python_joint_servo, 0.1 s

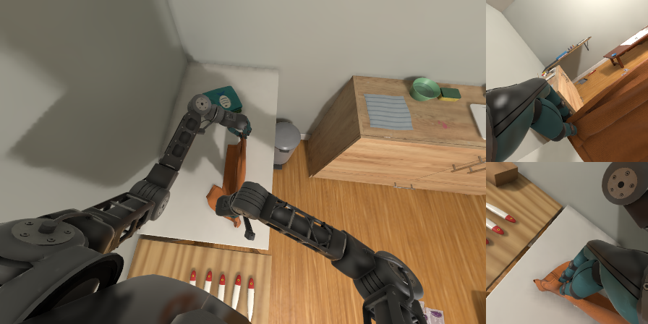R joints 46 16 -85 113 54 -79 -20, 252 83 160, 11 -26 -96, -36 89 -28, 0, tips 14 39 125, 22 51 126, 4 51 125, -13 47 121. L joints 15 13 4 82 66 -81 -74, 550 203 145, 12 -32 -94, -35 87 -34, 1, tips 16 -34 125, 22 -50 126, 7 -50 126, -12 -47 122. Torso joints 496. Base. Camera 209 26 834, 32 17 -93, 47 -88 0
right.servo_j([0.794, 0.271, -1.482, 1.964, 0.949, -1.374, -0.357])
right.gripper.move(0.000)
right.move_thumb(0.014, 0.039, 0.125)
right.move_index(0.022, 0.051, 0.126)
right.move_middle(0.004, 0.051, 0.125)
right.move_ring(-0.013, 0.047, 0.121)
left.servo_j([0.270, 0.221, 0.069, 1.424, 1.153, -1.418, -1.291])
left.gripper.move(0.001)
left.move_thumb(0.016, -0.034, 0.125)
left.move_index(0.022, -0.050, 0.126)
left.move_middle(0.007, -0.050, 0.126)
left.move_ring(-0.012, -0.047, 0.122)
torso.move(0.496)
base.move(0.000, 0.000, 0.000)

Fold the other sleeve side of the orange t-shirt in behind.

right.servo_j([0.796, 0.314, -1.476, 1.986, 0.961, -1.367, -0.375])
right.move_thumb(0.019, 0.075, 0.107)
right.move_index(0.018, 0.029, 0.115)
right.move_middle(0.004, 0.041, 0.120)
right.move_ring(-0.013, 0.048, 0.121)
left.servo_j([0.281, 0.235, 0.017, 1.412, 1.172, -1.373, -1.273])
left.gripper.move(0.000)
left.move_thumb(0.019, -0.070, 0.108)
left.move_index(0.019, -0.029, 0.116)
left.move_middle(0.005, -0.039, 0.120)
left.move_ring(-0.012, -0.048, 0.122)
torso.move(0.497)
